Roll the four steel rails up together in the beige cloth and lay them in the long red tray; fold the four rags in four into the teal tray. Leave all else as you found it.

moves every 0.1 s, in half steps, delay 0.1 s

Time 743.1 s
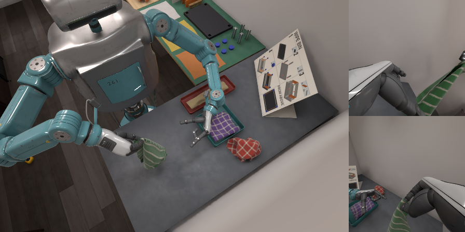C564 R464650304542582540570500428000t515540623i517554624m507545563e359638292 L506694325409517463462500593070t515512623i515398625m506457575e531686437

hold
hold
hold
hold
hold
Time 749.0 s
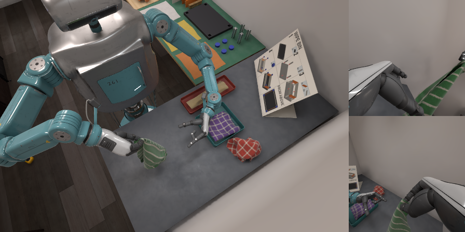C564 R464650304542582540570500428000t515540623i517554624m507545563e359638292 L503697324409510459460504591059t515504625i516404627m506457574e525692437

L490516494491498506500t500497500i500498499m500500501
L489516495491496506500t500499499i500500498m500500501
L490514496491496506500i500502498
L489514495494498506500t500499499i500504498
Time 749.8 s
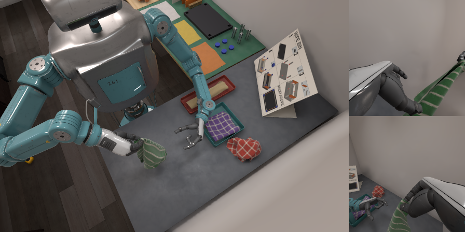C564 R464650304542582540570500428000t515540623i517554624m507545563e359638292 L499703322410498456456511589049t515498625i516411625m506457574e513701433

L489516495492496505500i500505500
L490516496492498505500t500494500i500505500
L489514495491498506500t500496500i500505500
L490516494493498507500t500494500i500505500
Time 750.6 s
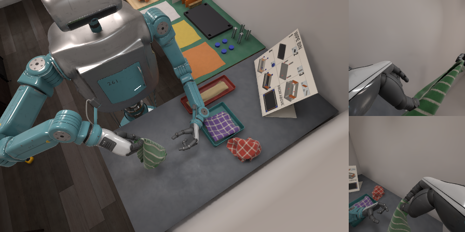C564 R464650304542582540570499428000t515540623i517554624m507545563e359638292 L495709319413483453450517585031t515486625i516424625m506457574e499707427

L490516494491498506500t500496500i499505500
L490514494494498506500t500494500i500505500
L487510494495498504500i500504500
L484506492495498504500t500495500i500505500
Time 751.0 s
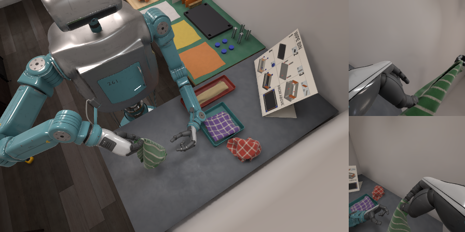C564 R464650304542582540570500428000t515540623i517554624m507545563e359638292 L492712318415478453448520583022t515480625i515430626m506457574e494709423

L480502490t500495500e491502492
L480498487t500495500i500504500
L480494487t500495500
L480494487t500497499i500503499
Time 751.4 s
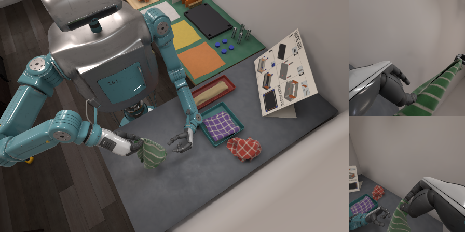C564 R464650304542582540570500428000t515540623i517554624m507545563e359638292 L488711316415476453448520583015t515475625i515434626m506457574e492709421

L485496493t500493498i501508498m500500498
Lt500498500i499500500m500499500
Lt500497500i500502500m500499500
Lt500494499i500505499m500500498
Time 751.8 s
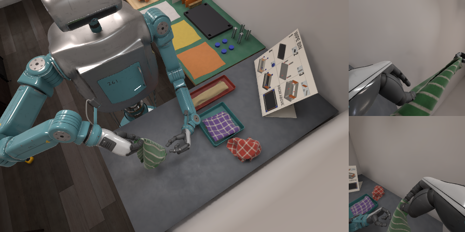C564 R464650304542582540570499428000t515540623i517554624m507545563e359638292 L486711315415476453448520583010t516471624i515437625m506456574e491709421

Lt500501500i500498500m500500501
L494504499
L488506497
L484504495
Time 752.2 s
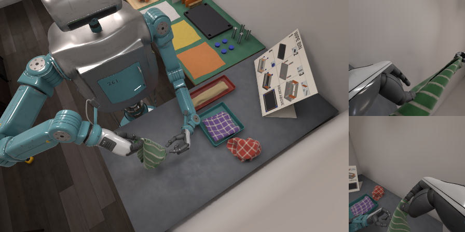C564 R464650304542582540570500428000t515540623i517554624m507545563e359638292 L485711315415476453448520583010t515471624i516435625m506456574e491709421

L487500494
L487498494t500497500i500503500m500501499
L485498493t500499500i500501500m500501500
L486496492t500497500i500503500
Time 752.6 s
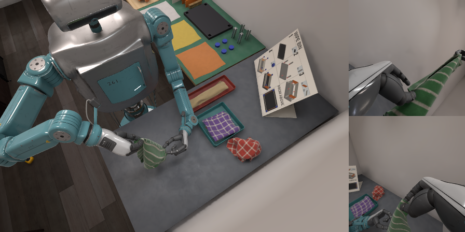C564 R464650304542582540570500428000t515540623i517554624m507545563e359638292 L482711313415476453448520583009t515470624i516436625m506456574e489709420

L488494493t500490497i501509497m500500497
L488494493t500497500i500503500m500499500
L490496494t500498500i500502500
L495496497t501493498i501507498m500500499
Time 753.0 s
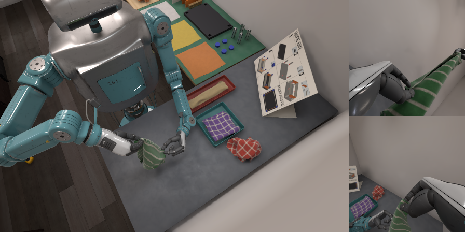C564 R464650304542582540570500428000t515540623i517554624m507545563e359638292 L480710312415476453448520583001t515465623i516441624m506456573e488710420

L498498499t500501501i500499501m500500501
Lt500495499i500505499m500500499
Lt499505502i499495502m500500501
Lt500500501i500501500
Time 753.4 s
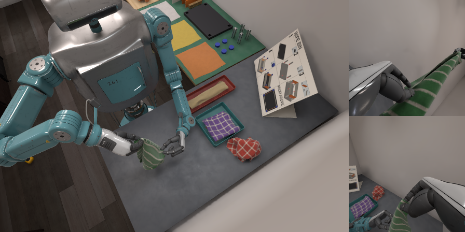C564 R464650304542582540570499428000t515540623i517554624m507545563e359638292 L479710312415476453448520583000t516462623i516444624m506456573e488710419

Lt501491497i502509497m500500499
Lt500500501i500499500m500500501
Lt501492498i501506498m500500499
Lt501486495i502512495m500500497
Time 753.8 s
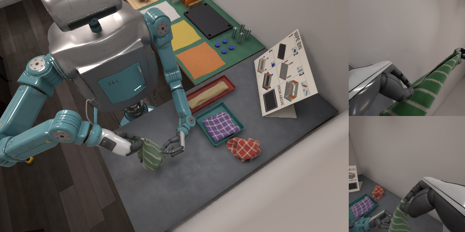C564 R464650304542582540570500428000t515540623i517554624m507545563e359638292 L479710312415476453448520583000t516461624i517445624m506456574e488710419

Lt502481492i503518492
Lt502479491i503520491m500500497
Lt502479490m500500497
Li502520490m500500497
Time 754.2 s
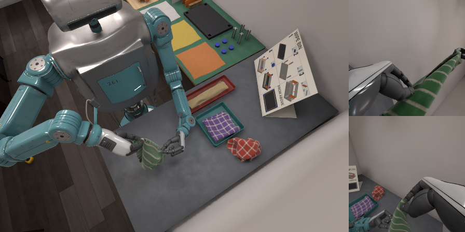C564 R464650304542582540570499428000t515540623i517554624m507545563e359638292 L479710312415476453448520583000t517460623i519447624m506456570e488710419

Lt501478490i502521490m500500497
Lm500500497
Lm500500497
Lt503477490m500500497
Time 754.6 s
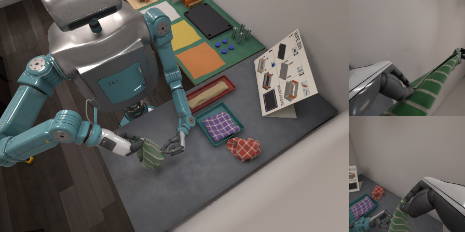C564 R464650304542582540570500428000t515540623i517554624m507545563e359638292 L479710312415476453448520583000t516461623i517447624m506456566e488710419

hold
Lm500499498
hold
hold
hold
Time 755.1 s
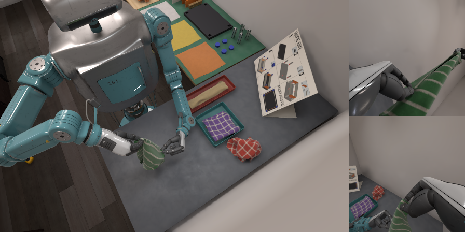C564 R464650304542582540570500428000t515540623i517554624m507545563e359638292 L479710312415476453448520583000t515461623i517447624m506455563e488710419

hold
hold
hold
hold
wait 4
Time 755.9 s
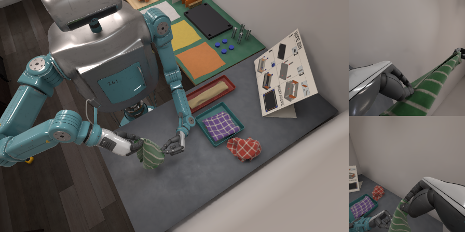C564 R464650304542582540570500428000t515540623i517554624m507545563e359638292 L479710312415476453448520583000t515460623i517447624m506455563e488710419

hold
hold
hold
hold
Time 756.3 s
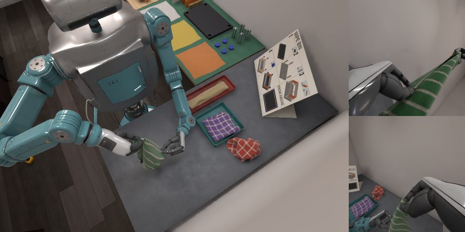C564 R464650304542582540570500428000t515540623i517554624m507545563e359638292 L479710312415476453448520583000t515460623i517447624m506455563e488710419

hold
hold
hold
hold
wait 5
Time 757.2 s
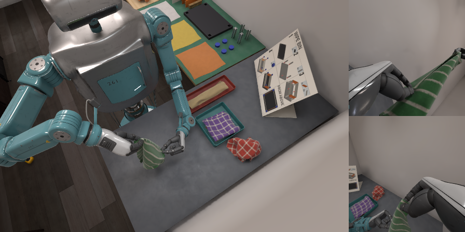C564 R464650304542582540570499428000t515540623i517554624m507545563e359638292 L479710312415476453448520583000t515460623i517447624m506455563e488710419

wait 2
R499508487496502502500 L514488497508500491500
R500516474495504504500 L529476495515498479500
R500522469495504504500 L539472494519498474500
R501522472493506503500 L539472494519498477500e588474522
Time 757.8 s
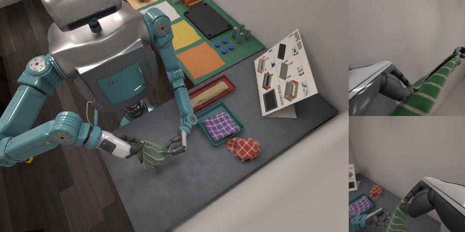C564 R464651301541583537569499427000t515540623i517554624m507545563e359638292 L482708311414485451449519584000t515460623i517447624m506455563e493709422

R499522471492506505500 L538470493519498477500
R500520469492506505500 L536470494518498476500
R500520469492506505500 L536472494518498476500
R499520471492506505500 L535472493520498475500i504521490
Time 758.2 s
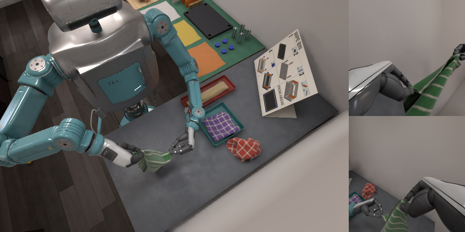C564 R464657293540586531565497424000t515540623i517554624m507545563e359640292 L491702309414510449451516586000t515460623i517447624m506455563e517698426

R499520471492506505500 L536472492520498475500
R501520472492504505500 L536472492519498477500t503476490
R502522471492504505500 L532472490517498477500
R503522469492506505500 L531472489517496477500e564394476
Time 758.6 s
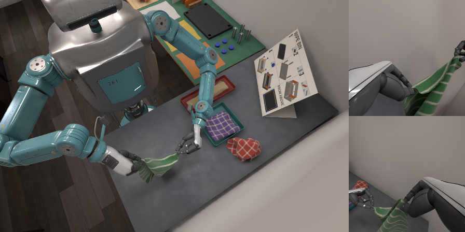C564 R464661287537589525563495422000t515540623i517554624m507545563e359641292 L499697307419533451452513587000t515461624i517448624m506455563e538677422

R503524469492506505500 L530470486517496477500i504522489e536428480
R505524465491506506500 L528466482518494476500t503475489e513466482
R504526463490506508500 L527468479519492474500
R506526461490506508500 L526468476516492475500
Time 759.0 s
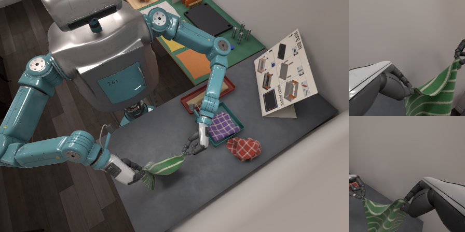C564 R464667280534592518559493420000t515540623i517554624m507545563e362642292 L505691304428552453451511587000t516460624i517447624m506455563e543666418

R507526462490506508500 L526466476516494475500
R506526464490506508500 L526466476517494473500
R504526463490506508500 L526466476516494475500
R504526463490508508500 L525466478516494475500
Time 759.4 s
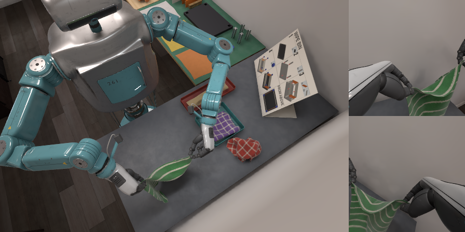C564 R465672271529595510557491418000t515540623i517554624m507545563e366643292 L511685299443570458449510586000t516461624i517448624m506455563e544660411

R507526462490508508500 L524466477514494473500
R506526464490506508500 L524468477514494473500
R503518476 L517480485511494483500
R501508491
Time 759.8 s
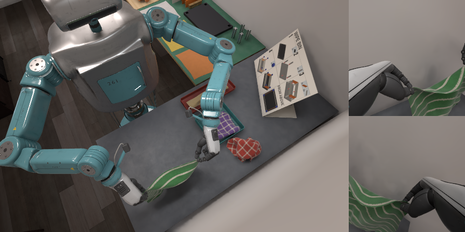C564 R466677264524597503553489416000t515540623i517554624m507545563e369644292 L517679295457582463447511584000t516461624i517448624m506455563e543655404

L500498500501500498500
hold
L500500500
hold
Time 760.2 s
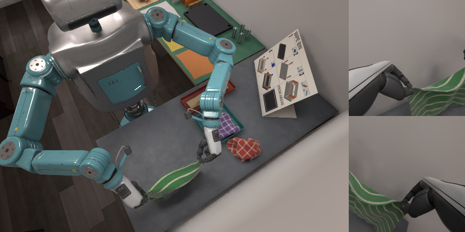C564 R466678262524597502553489416000t515540623i517554624m507545563e369644292 L518678295460584464447510584000t516461624i517448625m506455563e543653402

hold
hold
hold
hold
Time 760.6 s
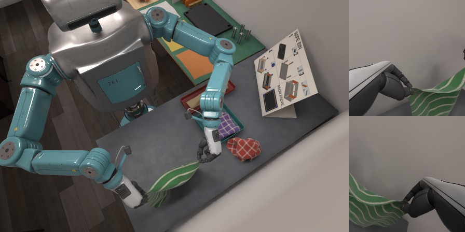C564 R466678262524597502553489416000t515540623i517554624m507545563e369644292 L518678295460584464447511584000t516461624i517447625m506455563e543653403

hold
hold
hold
hold
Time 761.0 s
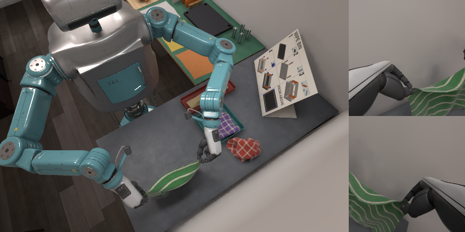C564 R466678262524597502553489416000t515540623i517554624m507545563e369644292 L518678295460584464447511584000t516461624i517447625m506455563e543653403

hold
hold
hold
hold
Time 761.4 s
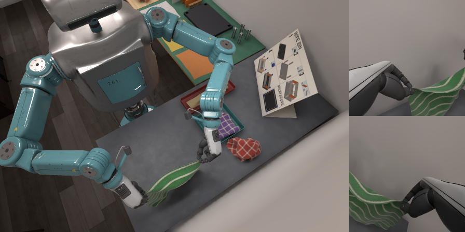C564 R466678262524597502553489416000t515540623i517554624m507545563e369644292 L518678295460584464447511584000t516461624i517447625m506455563e543653403

hold
hold
hold
hold
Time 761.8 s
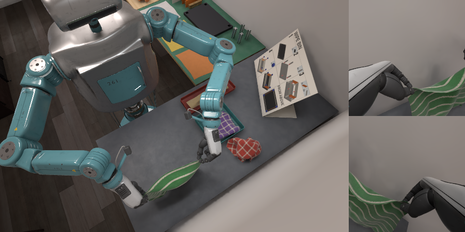C564 R466678262524597502553489416000t515540623i517554624m507545563e369644292 L518678295460584464447511584000t516461624i517447625m506455563e543653403

hold
hold
hold
hold
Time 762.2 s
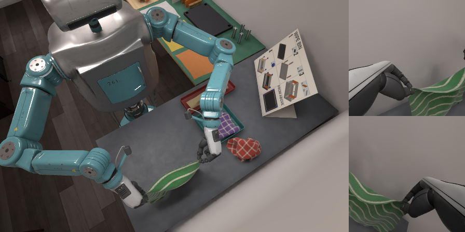C564 R466678262524597502553489416000t515540623i517554624m507545563e369644292 L518678295460584464447511584000t516461624i517447625m506455563e543653403

hold
hold
hold
hold
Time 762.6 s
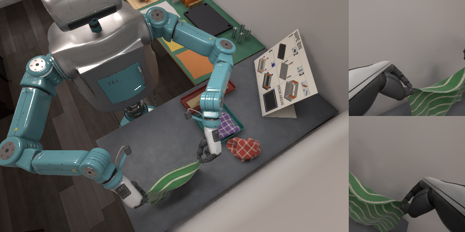C564 R466678262524597502553489416000t515540623i517554624m507545563e369644292 L518678295460584464447511584000t516461624i517447625m506455563e543653403

hold
hold
hold
hold
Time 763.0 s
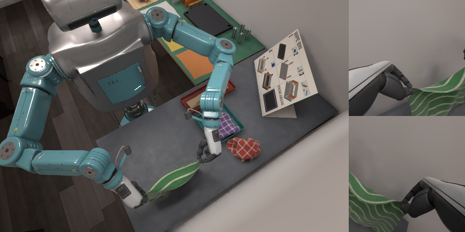C564 R466678262524597502553489416000t515540623i517554624m507545563e369644292 L518678295460584464447511584000t516461624i517447625m506455563e543653403

hold
hold
hold
hold
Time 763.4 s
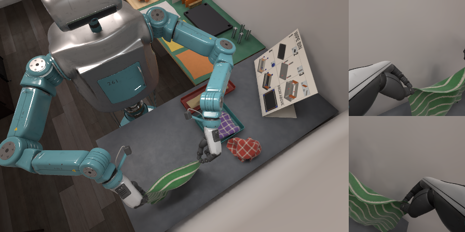C564 R466678262524597502553489416000t515540623i517554624m507545563e369644292 L518678295460584464447511584000t516461624i517447625m506455563e543653403

hold
hold
hold
hold
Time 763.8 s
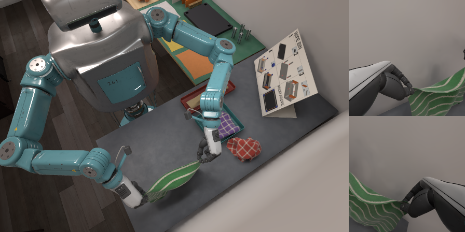C564 R466678262524597502553489416000t515540623i517554624m507545563e369644292 L518678295460584464447511584000t516461624i517447625m506455563e543653403

hold
R502492489 L509492494
R504486479498500499500 L517484487498500499500
R507482474 L522482483497500498500
